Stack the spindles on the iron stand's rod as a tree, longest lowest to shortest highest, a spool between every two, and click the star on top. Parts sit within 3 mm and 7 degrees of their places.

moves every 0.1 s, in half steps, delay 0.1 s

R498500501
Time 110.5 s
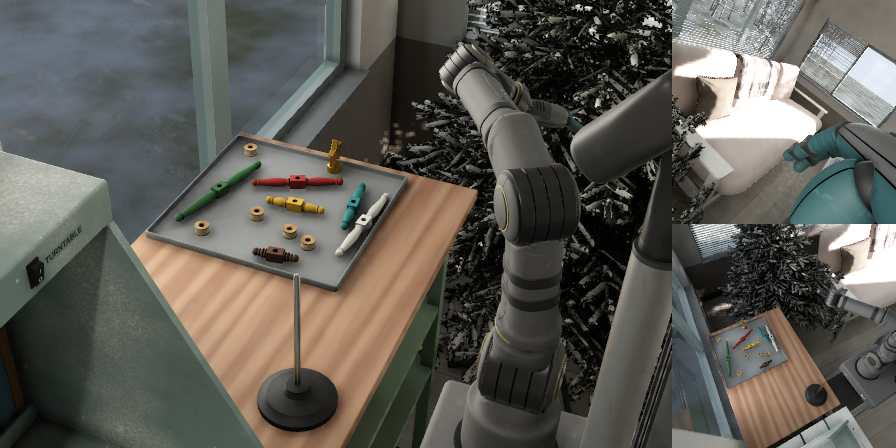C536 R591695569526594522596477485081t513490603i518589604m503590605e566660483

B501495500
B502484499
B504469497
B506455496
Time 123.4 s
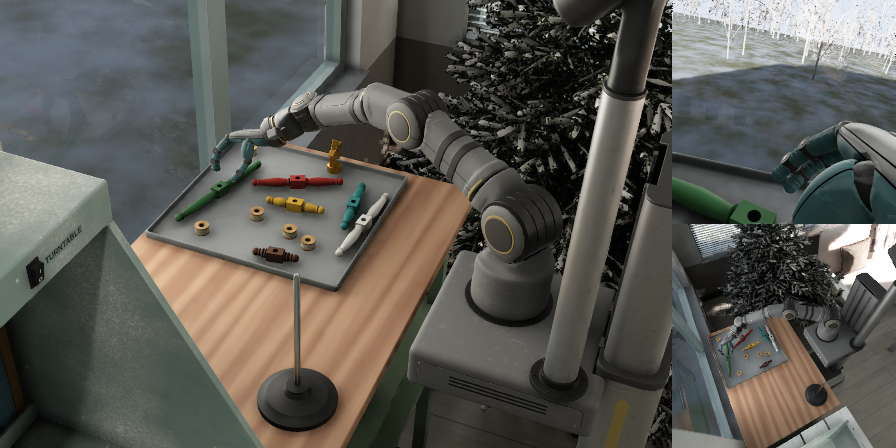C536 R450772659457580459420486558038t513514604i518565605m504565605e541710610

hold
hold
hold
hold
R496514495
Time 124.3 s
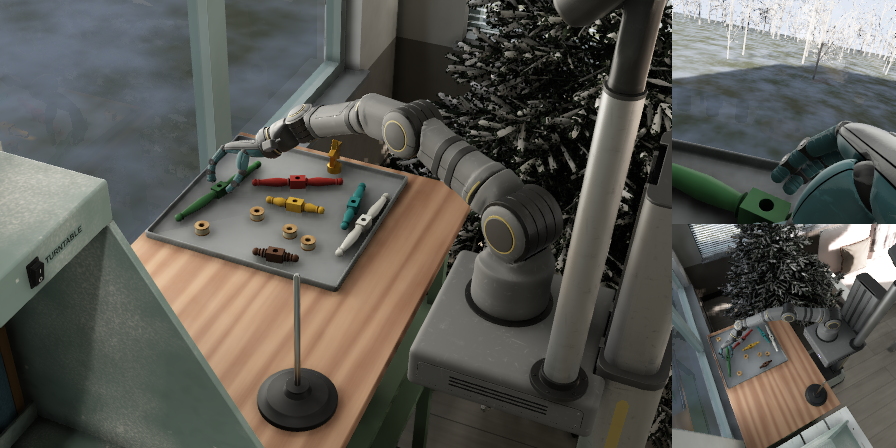C536 R449778657457580459420486558031t513519604i518561605m504563605e540714611

R497516497t501509498i500493498m500496499
Rt501516495i500488497m500493499
Rt499499501i500499501m500498501
Rt499494502i500504501m500494501
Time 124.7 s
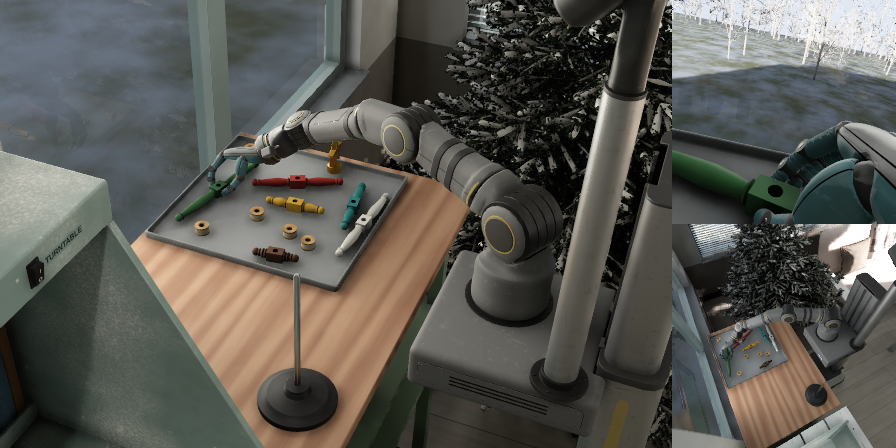C536 R448779657456580459420486558019t513526603i518556605m504559604e540716611

Rt500495501i500501500
Rt501509498i500492498m500497499
Rt502521493i499485496m500494497
Rt503528489i499482494m500492496
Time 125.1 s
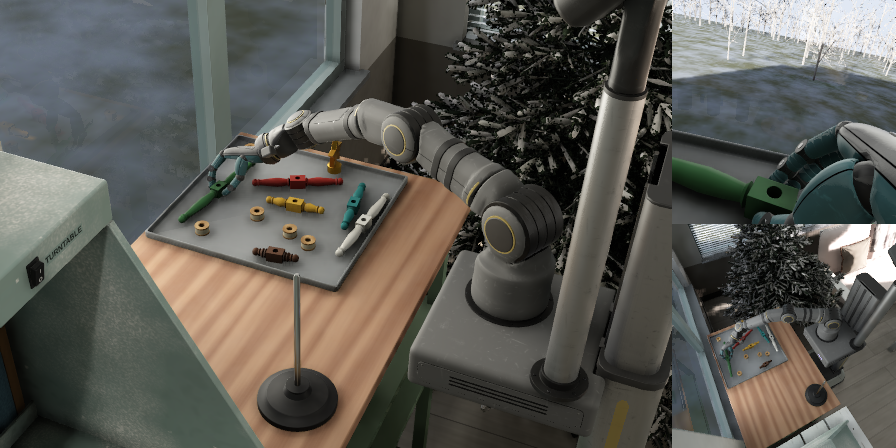C536 R448779657456580459420485558017t513526603i518555605m504557605e540716611

Rt503524490m500492497
Rt502524490i499481493m500491497
hold
hold
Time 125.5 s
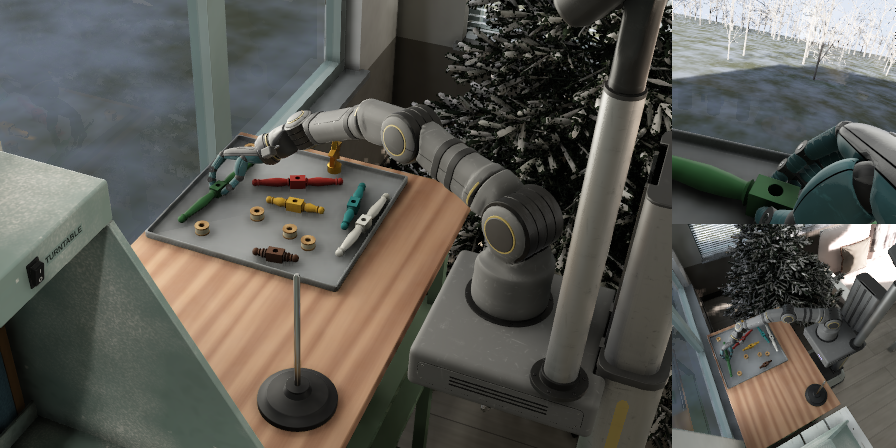C536 R448779657456580459420486558015t513527603i517555605m504556604e540716611

hold
R502482499
R502458496499498498500
R506426482500494500500
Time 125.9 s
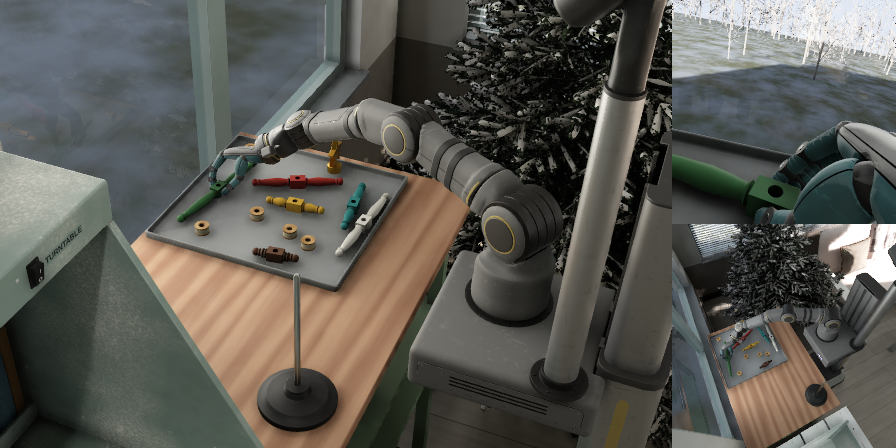C536 R448777657457580459420486558015t513527604i517555605m504555604e540714611

R513406461500488500500t502518493i500487496m500496499
R523402430500480500500
R531410405500474500500t502521492i500485495m500495499e527388463
R537420387499468498500t503523490i500482494m500493498e529392456
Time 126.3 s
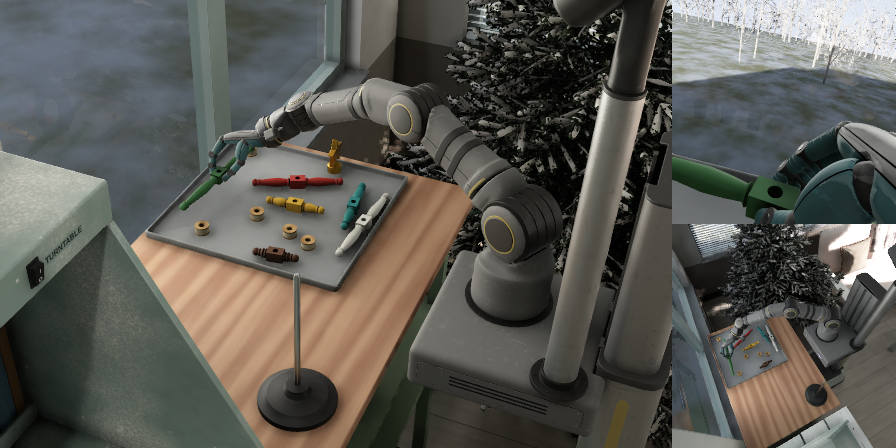C536 R451764648460580456415486551016t513527604i517555605m504556605e543699607

R540426378497466500500t503524489i500482493m500492497
R542428374497464500500t503526489i500480493m500491497
R542428371498462501500i500480492
R542428371500462500500
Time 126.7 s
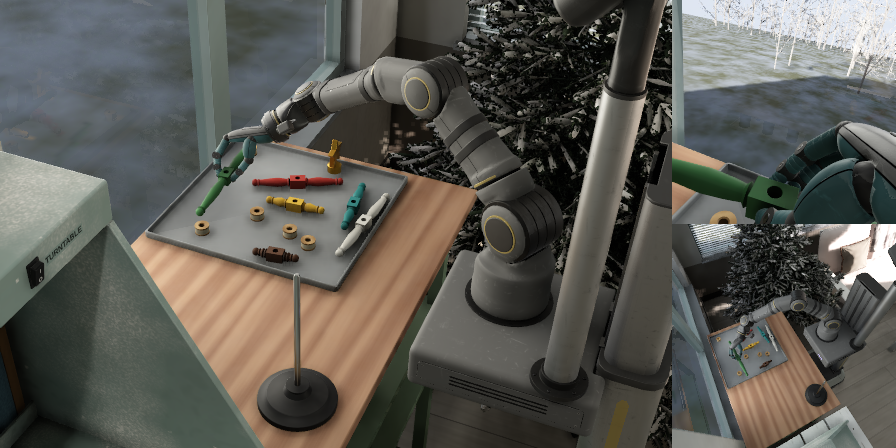C536 R457752629468580449407486535015t512527604i519554605m503555605e548684600

R542428374500462500500
R540428372499462498500t504527488i497483493
R540430372499464498500
R540430372499464498500
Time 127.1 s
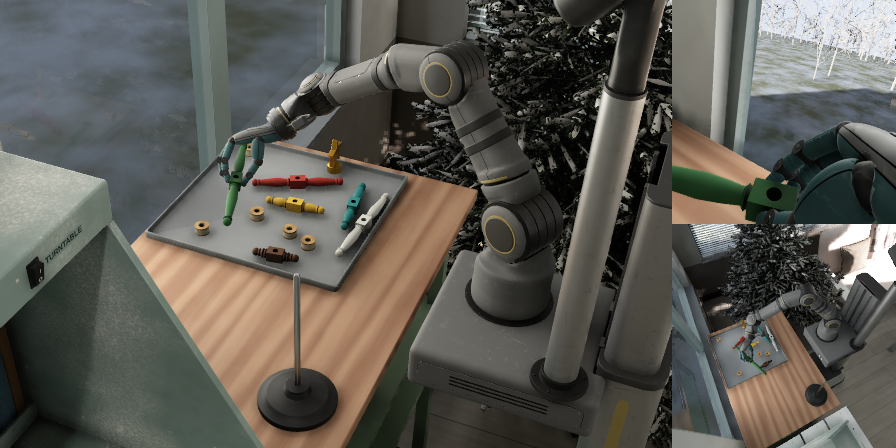C536 R464741610479580444402486517015t511526604i519553605m504555605e554674591

R540430372499464498500t506528488
R540428372499462498500
R540428372499462498500
R540428372499462498500
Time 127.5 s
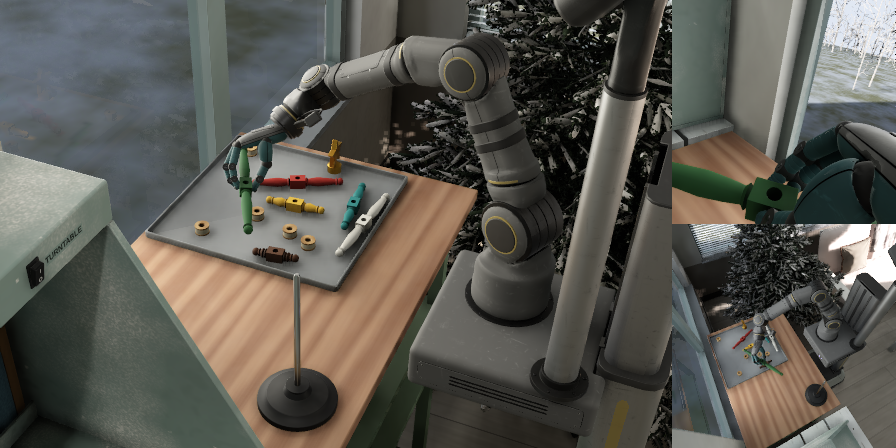C536 R470731590490580441401486498015t512526604i518553605m504555605e560667582

R542430374499464498500
R540430372500464500500
R540430372500464500500
R540434372500464500500
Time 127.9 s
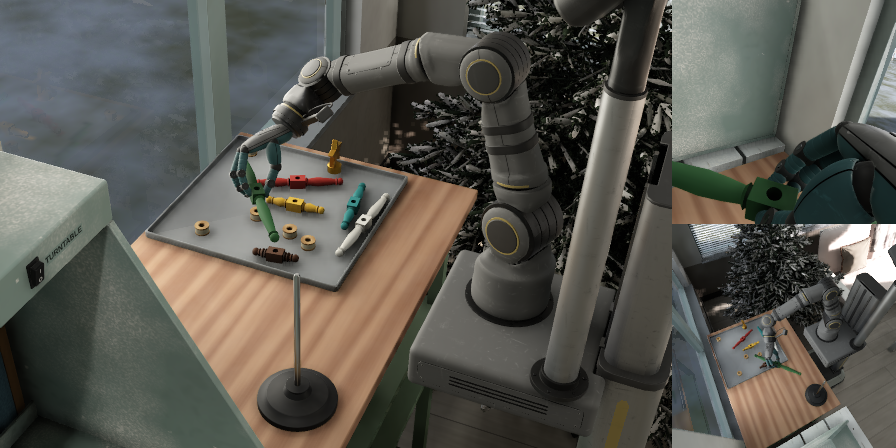C536 R477720570502580440403486479015t512526604i518553605m504555605e567663573

R542438371499464498500
R544446367499466498500
R544454364499468498500
R544466361499470498500
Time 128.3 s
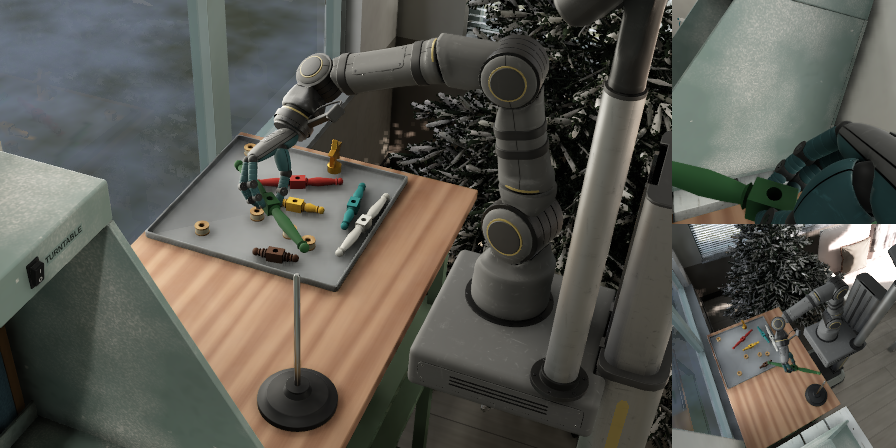C536 R483711549513580442409487462015t512526604i518553605m504555605e572661565

R544476361499470498500
R544488367497474500500t506528487i498482492
R540496375498476501500
R533502398498482501500t506525489i499483494m500493498
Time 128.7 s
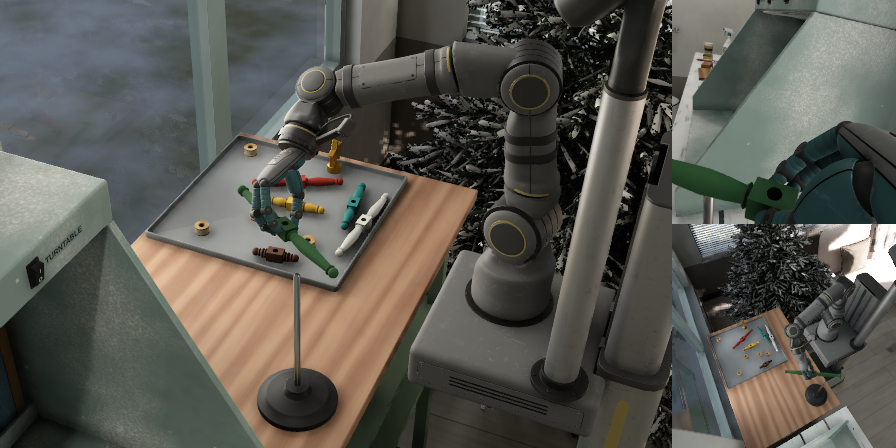C536 R490708528522580444415487449015t513526604i516554605m503554605e577660560

R525504423500488500500t504520492i501487495m500497499
R516504453
R508502478t501520493i500486495
Ri500485495
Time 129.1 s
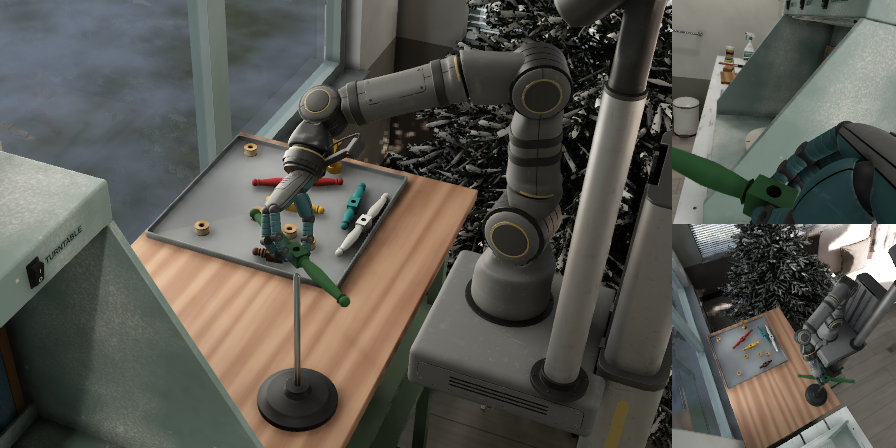C536 R494709518525580445418487444015t515526604i517555605m503554605e578660559

hold
hold
hold
hold
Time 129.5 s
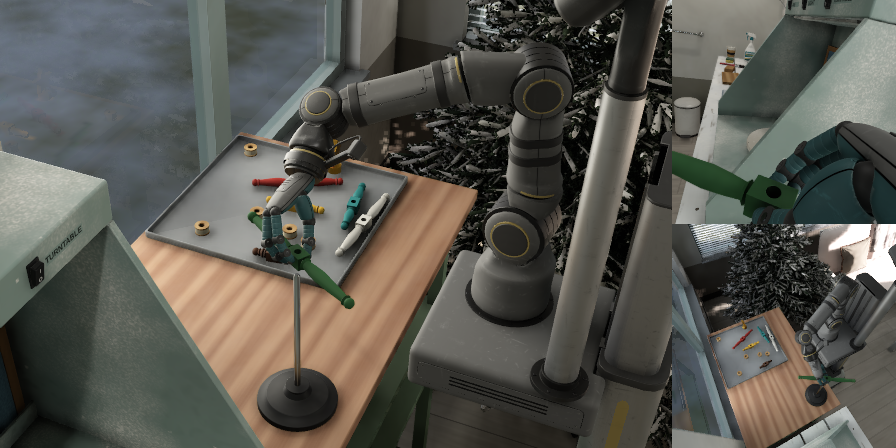C536 R494709517525580445418487444016t514526604i518554605m503555605e579660559

hold
R498498504
Rt501520492
hold
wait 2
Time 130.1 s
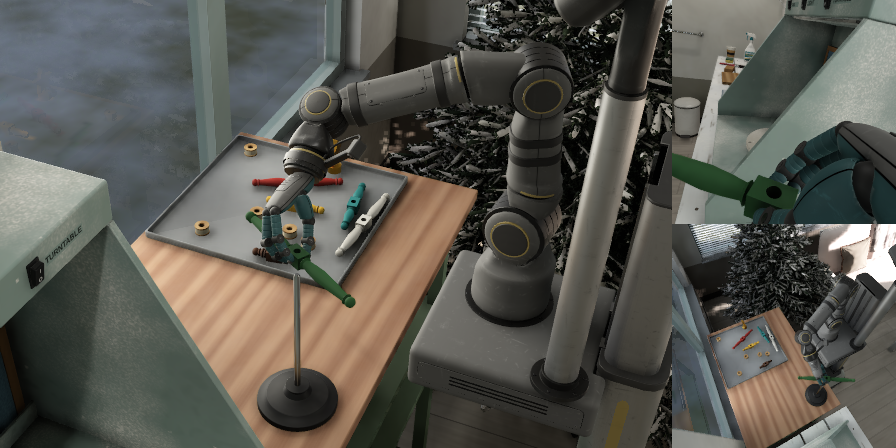C536 R494709518525580445418487444016t513527604i518554605m503555605e578660559

R500506503
R500514503503500497500
R500520503
R500522503505500496500
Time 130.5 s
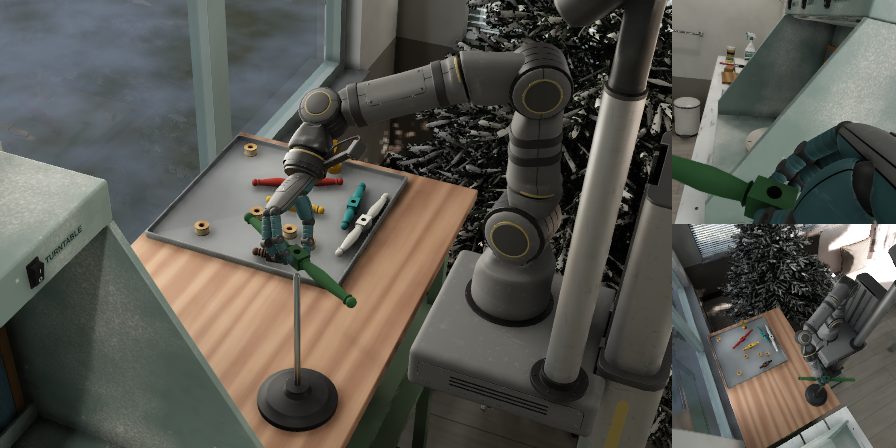C536 R494710518525580446418488444016t513527604i518554605m503555605e578660559

R501524502
R501526502503500497500
R501528502
R500532503
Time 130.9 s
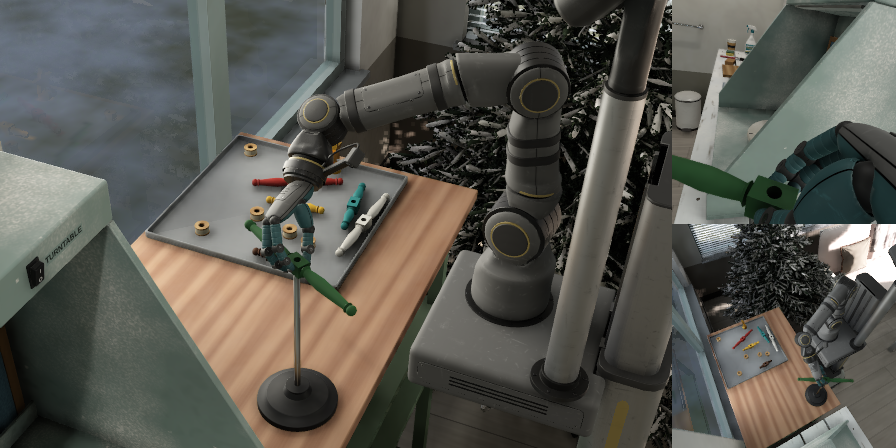C536 R494714518526581447418490444016t513527604i518554605m503555605e577660559

R500550503
R501574504t502520492i499484494m501494498
R501600504t502523490i499482493m501493498
R501620504t503525488i499480492m500492497
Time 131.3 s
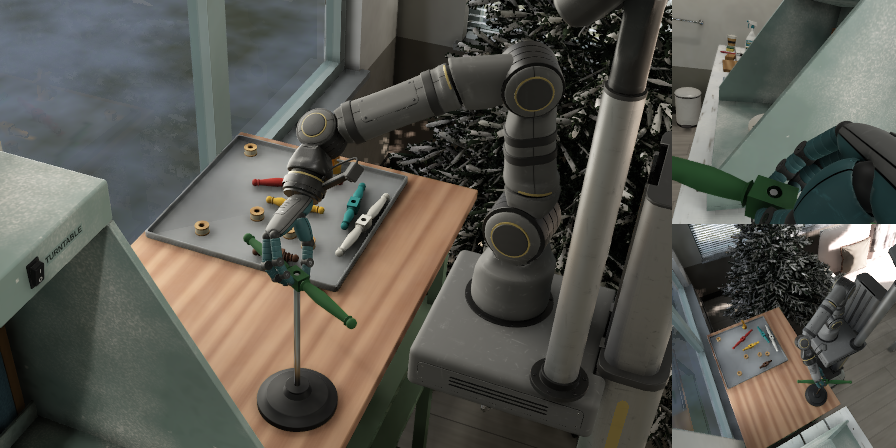C536 R494722518526581447418490444016t513527604i518555605m504556605e573661561

R503634503t503526488i498479492m500491497
R503640503
R503642503
R501642504
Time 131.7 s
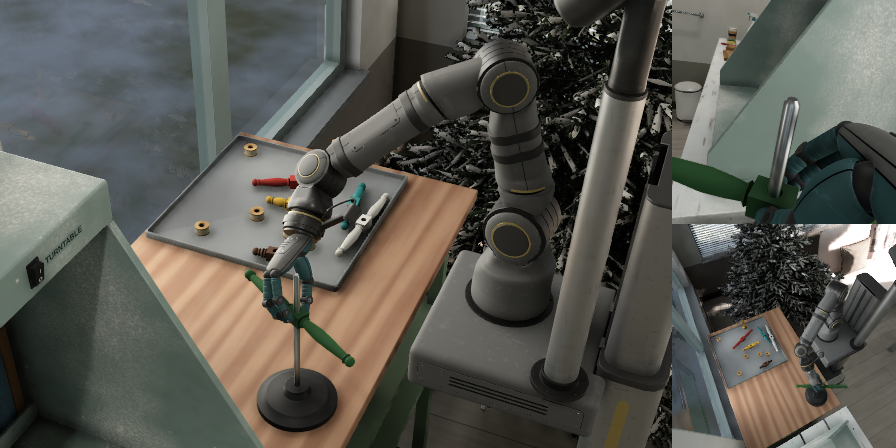C536 R494742518526581447418490444015t513528604i516555605m504556605e562663567

R502636506
R502626506
R501602504
R501576504t502520492i502484494m500494498
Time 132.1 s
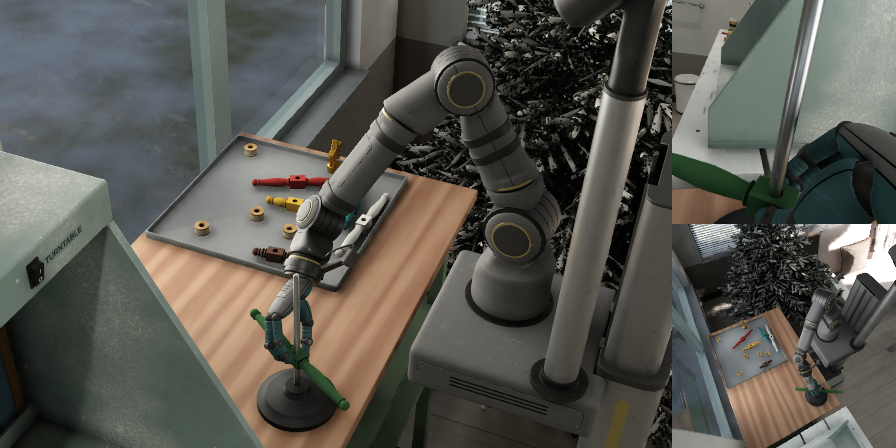C536 R494763518527580447418490444015t513528604i515555605m504555605e548671574

R501546504t500507498i501494499m500498500
Rt500499500i499500500m500501500
Rt500499500i498501500m500501500
Rt500498500i499502500m500502500
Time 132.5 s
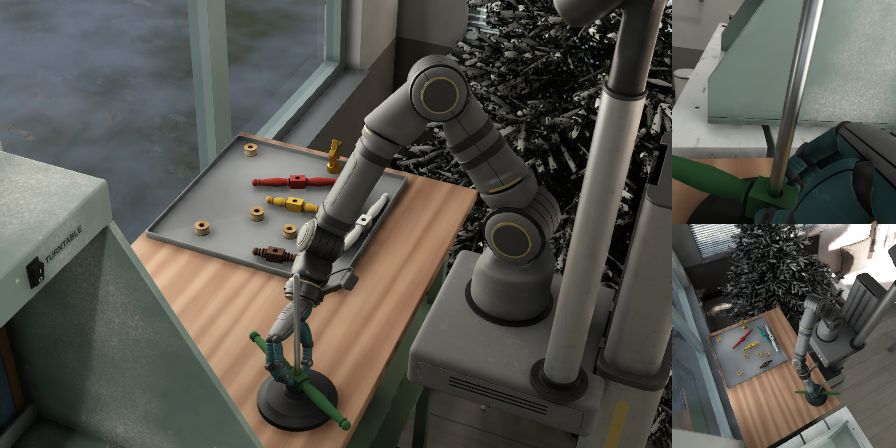C536 R494770518526581447418490444018t513526604i516556606m504556605e545674576

Rt500498500i499502500m500503500
Rt500498500m500503500
Ri500501499m500503500
R498502501m500503501
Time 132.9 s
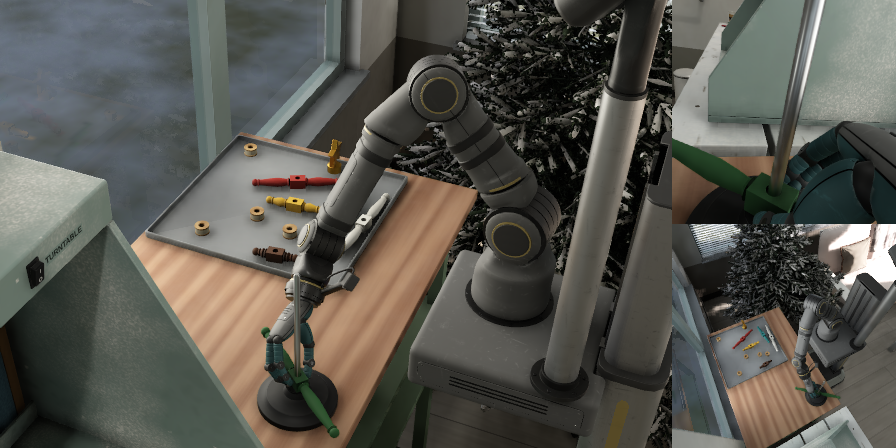C536 R494771518526581447418490444022t513524604i514559606m504558605e545674576

Ri500499500m500503501
hold
Rm499504501
hold
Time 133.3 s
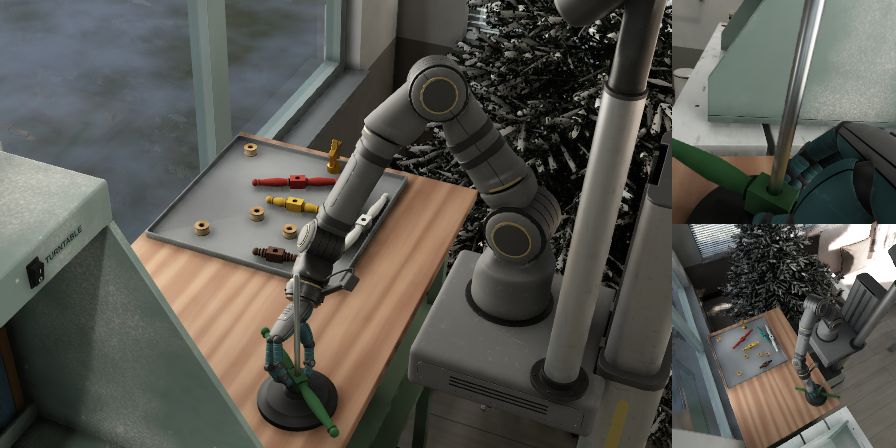C536 R494771518526581447418490444022t513524604i515559606m504558604e544674576

hold
Rm499504502
hold
Ri500499499
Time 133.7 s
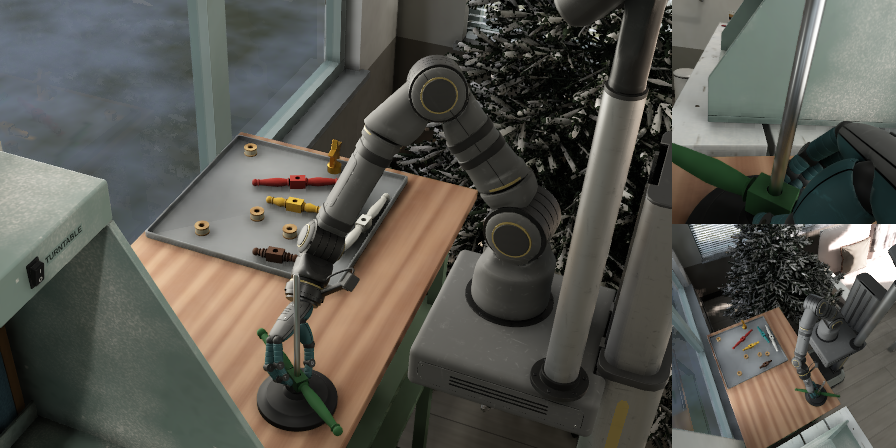C536 R494771518526581447418490444023t513524604i515559606m503559605e544674576

R498500504t500496500i500501499m500507502
R492488512t500492500i501506499m500511501
R484472528t500492500m500512501
R476452553502502499500i503504500m500504500
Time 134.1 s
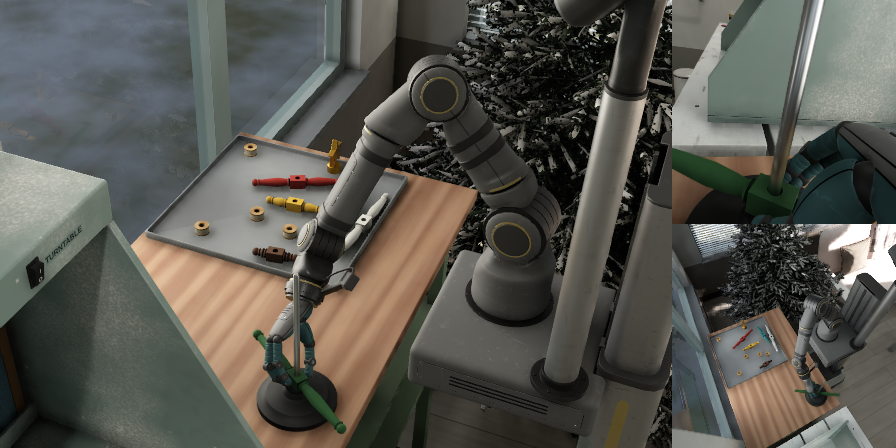C536 R493770519526581447418490444033t512519604i515562605m503567606e545673576

R475440580503506500500m500497499
R482442608504510499500m500494499
R491452626504514499500t500495501i500504501m500500499
R501464638506518498500m500502500
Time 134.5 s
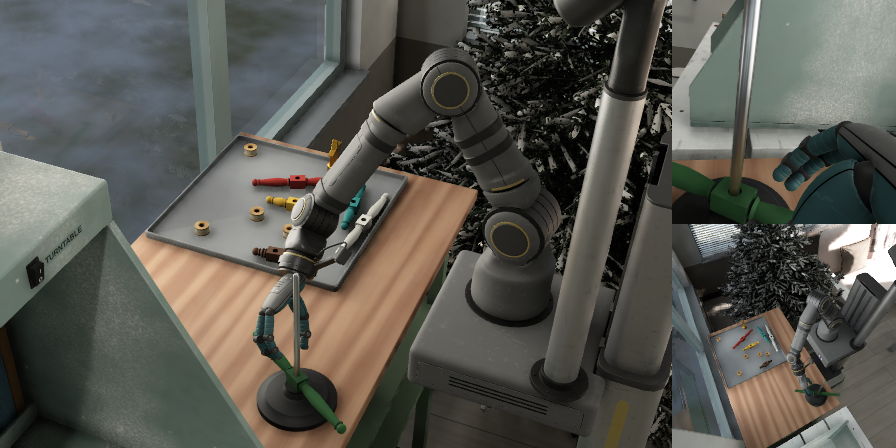C536 R490762531524582448416491447037t512515604i518564605m503565605e552669576

R506474644506520498500i500503500
R509482647506520498500t500499500
R508488650506520498500
R508494650507520499500
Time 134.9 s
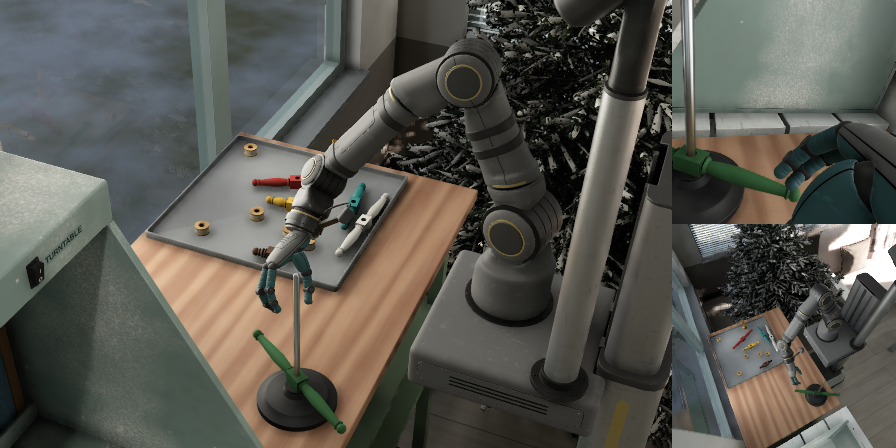C536 R490758553520583448411493455044t512511605i518568605m503568605e557667578

R508500650509520498500
R509506647507520497500
R509512647507520497500
R509520647507520497500
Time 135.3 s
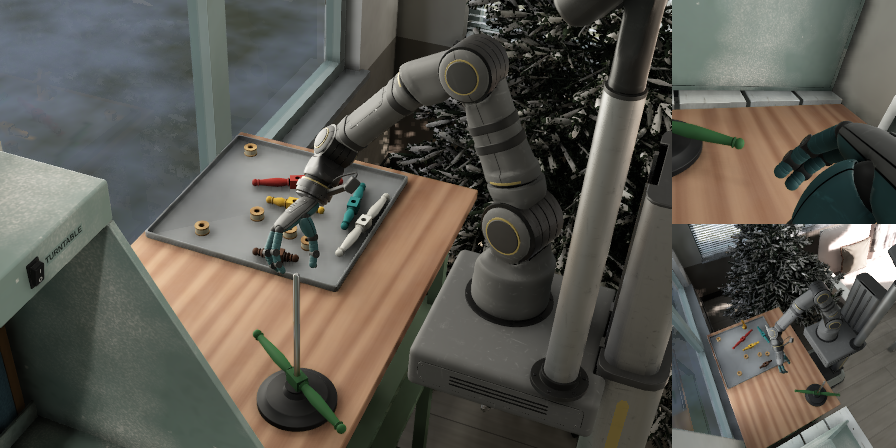C536 R491758576515585449406496465044t512511605i518568605m503568605e558669583

R508524646506518498500
R508528646506518498500
R509532642506518498500
R509542632507518497500
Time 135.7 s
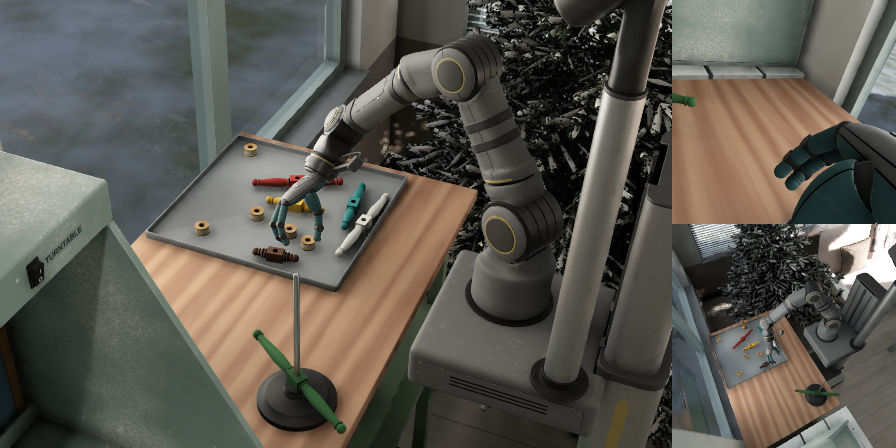C536 R492761598511586450403498475044t512511605i518568605m503568605e556674592

R509550613506516498500
R507554582506512498500
R506550552
R504536527
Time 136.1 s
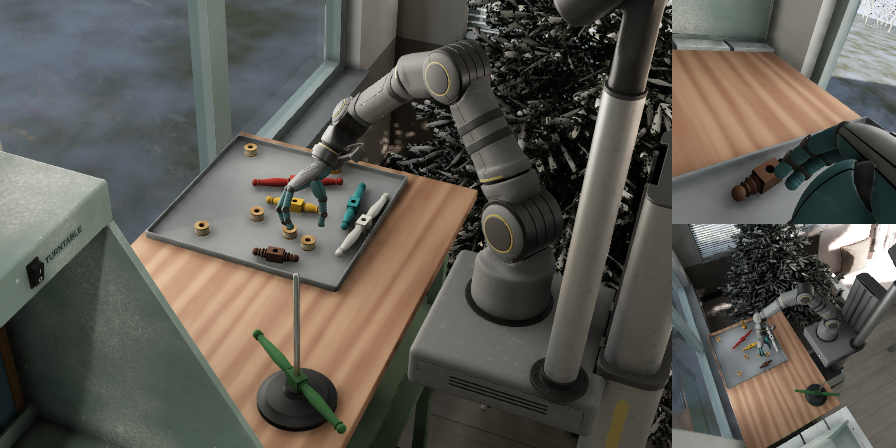C536 R494769615509587452402500482044t512511605i518568605m503568605e554680600

hold
hold
hold
hold
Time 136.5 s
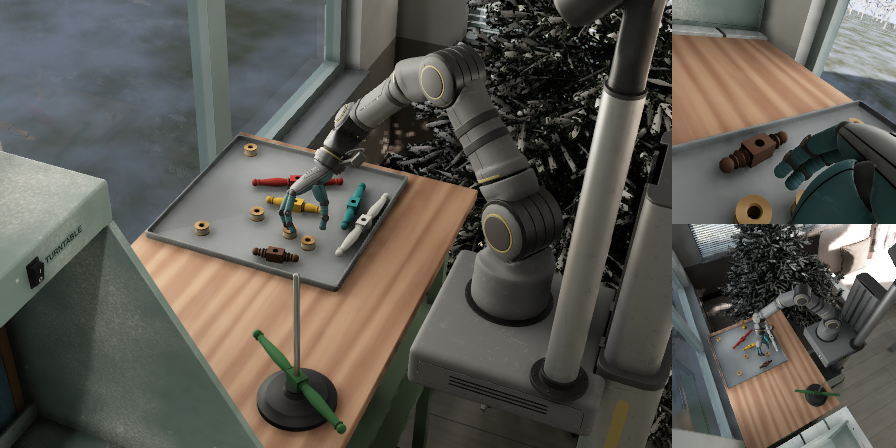C536 R494772618508588453401500483044t512511605i518568605m503568605e553682601

hold
hold
R500498497
hold
R500500497
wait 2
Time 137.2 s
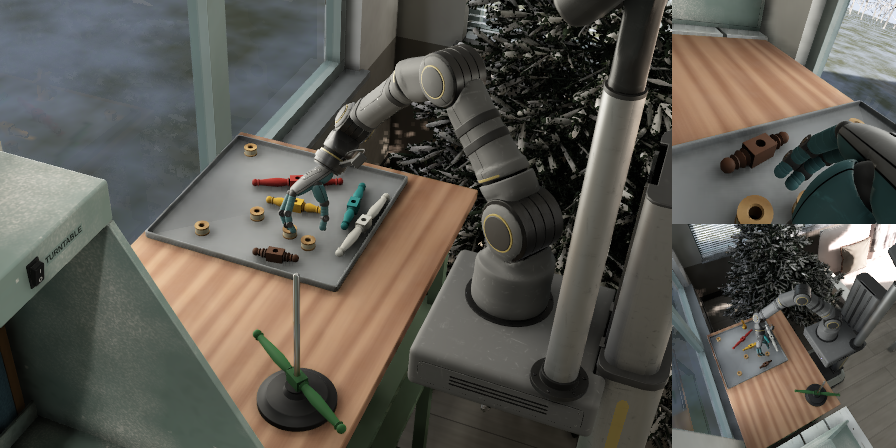C536 R494772617508588453401500483044t512511605i518568605m503568605e553682601

R499514493
R500526487t500503500i500497500m500497500
R500536484t501504499m500499500
R503536487t501514498i500491499m500495499
R502526493t500501500i500499500m500499500
